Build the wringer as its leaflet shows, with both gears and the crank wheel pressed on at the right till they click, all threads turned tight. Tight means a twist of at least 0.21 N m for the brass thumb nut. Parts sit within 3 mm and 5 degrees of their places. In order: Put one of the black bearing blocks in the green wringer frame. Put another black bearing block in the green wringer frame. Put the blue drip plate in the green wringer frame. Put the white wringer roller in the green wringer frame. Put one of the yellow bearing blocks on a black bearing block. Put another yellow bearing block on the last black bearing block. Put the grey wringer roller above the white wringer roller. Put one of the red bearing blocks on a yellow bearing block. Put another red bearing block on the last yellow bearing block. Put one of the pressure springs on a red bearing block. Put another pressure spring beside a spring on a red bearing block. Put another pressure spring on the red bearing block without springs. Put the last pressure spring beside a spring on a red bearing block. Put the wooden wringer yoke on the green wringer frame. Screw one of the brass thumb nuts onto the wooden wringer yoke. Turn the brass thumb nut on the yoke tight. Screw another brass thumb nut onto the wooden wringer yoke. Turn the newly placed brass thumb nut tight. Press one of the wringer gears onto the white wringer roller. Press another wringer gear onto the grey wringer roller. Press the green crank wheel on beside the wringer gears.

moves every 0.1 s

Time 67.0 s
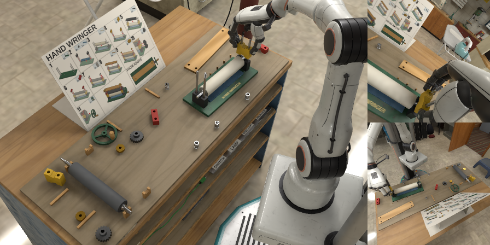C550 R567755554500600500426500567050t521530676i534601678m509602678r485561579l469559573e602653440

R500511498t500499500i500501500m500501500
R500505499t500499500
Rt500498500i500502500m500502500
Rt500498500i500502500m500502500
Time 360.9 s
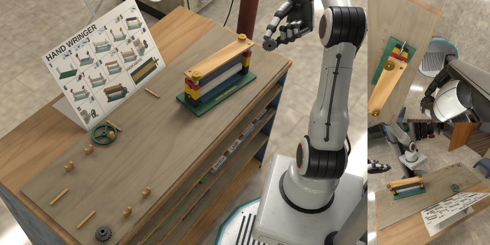C550 R583727529429531437546588491005t521550676i523588679m509564589r485561579l469560572e607663465

R510517520495513489500
R508520521495513490500
R507523523496513489500
R505526524496514489500
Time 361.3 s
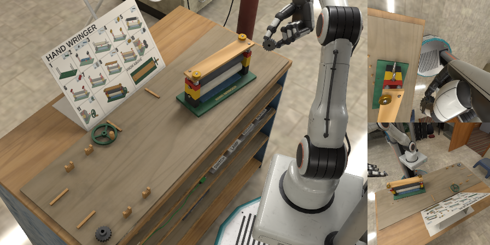C550 R586737540423539449556579474005t522550676i523588679m509564589r485561579l469560572e609669473

R502528524496514490500
R502530526496515490500
R502530526497515489500
R502530526497514489500
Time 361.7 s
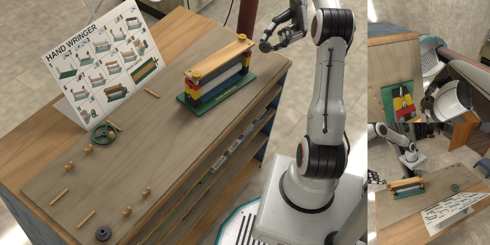C550 R588751552421549463561566456005t522550676i523588678m509564589r485561579l469560572e609678483

R502530526496515489500
R502529526496515489500
R501529525497514490500
R496525518498512492500
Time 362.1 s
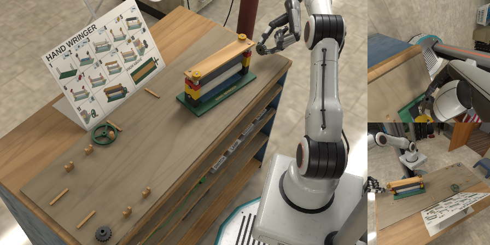C550 R589763563423558474560554441005t522550676i523588678m509564589r485561579l469560572e609690493

R491520508498510494500
R487511497500506496500
R487505491
R492499492
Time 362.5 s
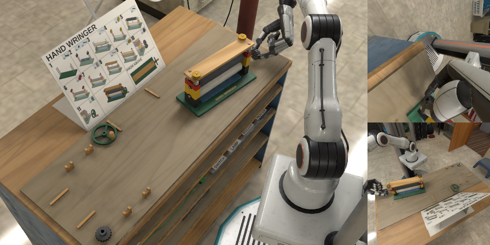C550 R584770563424562481558550435005t522550676i523588678m509564589r485561579l469560572e607690493

hold
hold
hold
R499499499
hold
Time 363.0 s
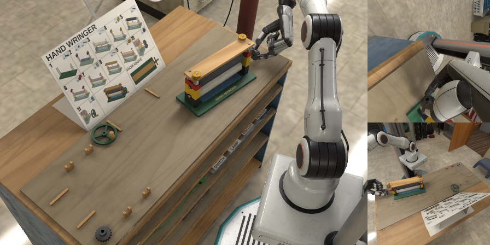C550 R583770563424563481558550435005t522550676i523588678m509564589r485561579l469560572e607689492

R499499499
R499498499
hold
hold
hold
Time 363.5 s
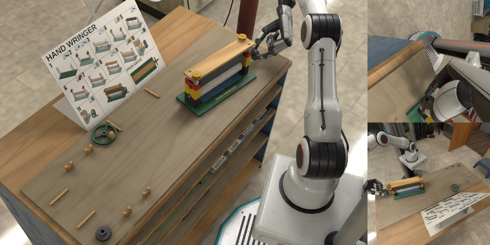C550 R583770563424563481558550435005t522550676i523588678m509564589r485561579l469560572e606689492

R497500497499498501500
R494501496499496501500
R493501495499496501500
R494499494
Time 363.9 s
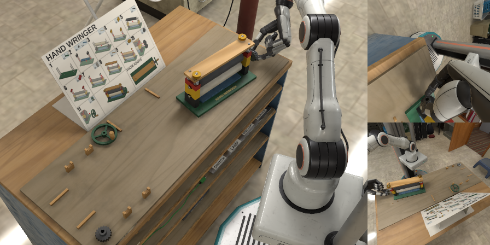C550 R581770562425561477560550437005t522550676i523588678m509564589r485561579l469560572e605690493

R497499496
R499499498
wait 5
R501499499
hold
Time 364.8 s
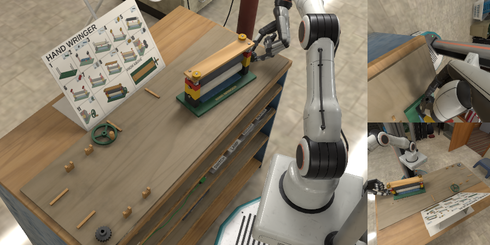C550 R580770561424561476560550437005t522550676i523588678m509564589r485561579l469560572e605689492

hold
hold
hold
R495498495t501513496i502484495
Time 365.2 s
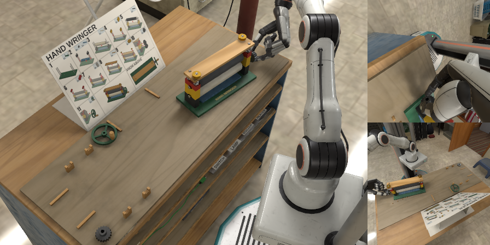C550 R580770561424561476560550437005t522550676i523588678m509564589r485561579l469560572e605689492

R490498491t501516495i502482494
R488498488
R489499489
R491499491
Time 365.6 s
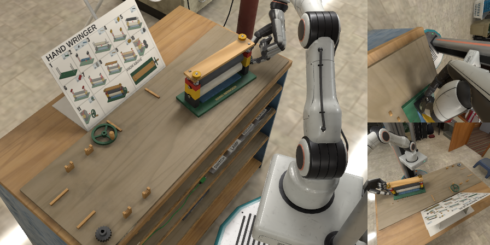C550 R575770557424561477560550437005t522550676i522588678m509564589r485561579l469560572e603685489

R493499492
R493499492
R493499493
R493499494
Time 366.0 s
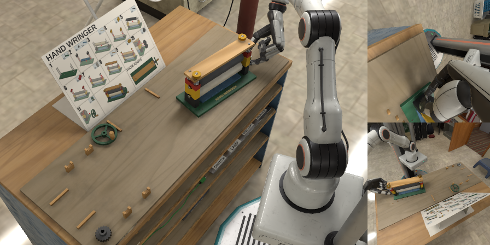C550 R574770555425562477560550438005t524549676i522587678m509564589r485561579l469560572e602682487

hold
hold
R498500499
R501500502
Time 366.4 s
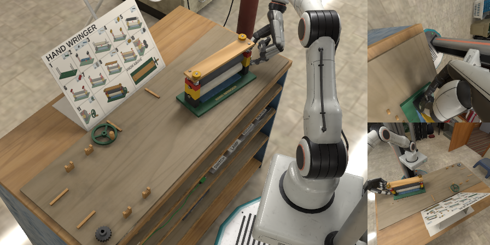C550 R574770555425562477560550438005t524550676i522588678m509564589r485561579l469560572e602683487

R504500504
R506500505
R507499505
hold
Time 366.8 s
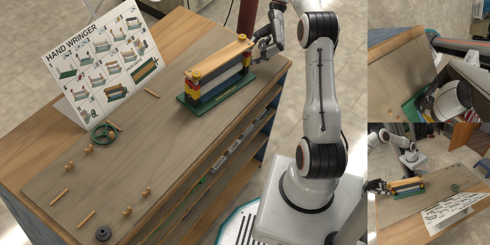C550 R575770557424561476560550437005t521550676i522588678m509564589r485561579l469560572e603685489

hold
R502498500
R501497500501500499500t502510497i502487496m500500503r500499502l501499502
Rt501498499i501497498m500499506r500498505l502497508
R503496501t501490500i500504499m500496512r500497511l501498508
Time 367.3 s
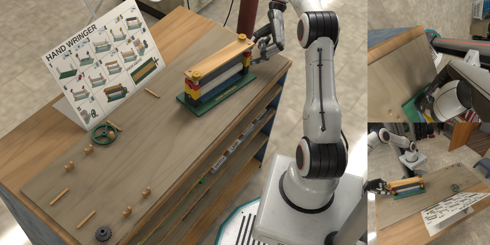C550 R574770557425562476560550437005t521550676i522589678m509563592r486560582l469558574e602685489

R509488506t501488501i500505500m499498512r500498507l501498509
R514479511502499500500i499506500l500499506
R516472512505496498500t500496500i499503500m499502505r500500503l501498504
R513468511509492496500i499500500m500501503l500499502
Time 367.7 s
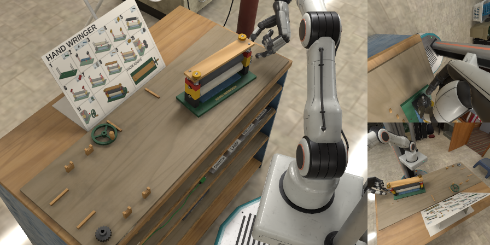C550 R580762561426564477563551441018t522539677i522595678m509561603r486558590l470556584e604685489

R508469508512489495500t500501500r500500503
R505472505513488495500r500500503
R504473503514488495500
R504473501514489495500i500499500
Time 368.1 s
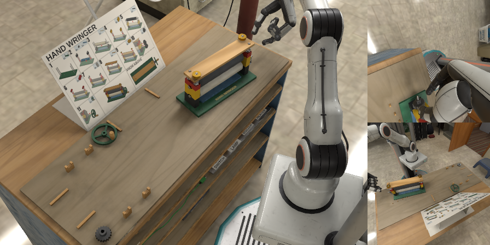C550 R584750564435573478575555463017t522539677i521595678m509562605r486558593l469555585e602677482

R503473499513489496500
R502472496513488496500
R500472489512487498500
R498471481511486500500i500499500
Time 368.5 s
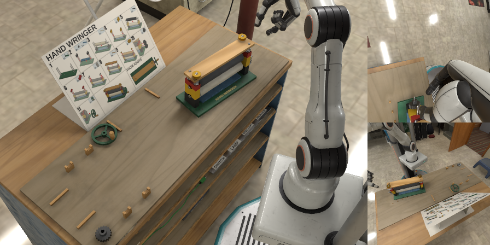C550 R585739562443580481582556489017t522540677i521594678m509562605r486558594l469555585e600667470

R496473472509487503500m499500500
R493473463507486505500
R490475457505485506500
R488478456503485507500
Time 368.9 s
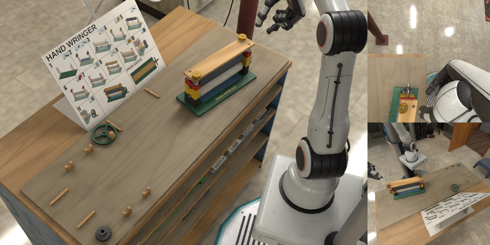C550 R582729550442579479578561511017t522540677i522594678m508562605r486558594l469555585e602656449

R485484457503485508500i501500500
R482488458503485509500
R478493460503484508500
R476499462503484508500
